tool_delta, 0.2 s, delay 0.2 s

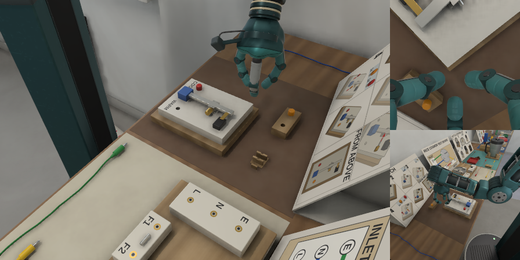R 118 498 626, 0 100 0, 27 0 96, 26, tips 0 -22 153, 19 11 153, -18 11 153. Base. Camera 586, -3 71 70, 100 4 0

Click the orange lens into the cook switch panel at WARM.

R430494509500500509501t500500500i500501500m499501500 B500500500
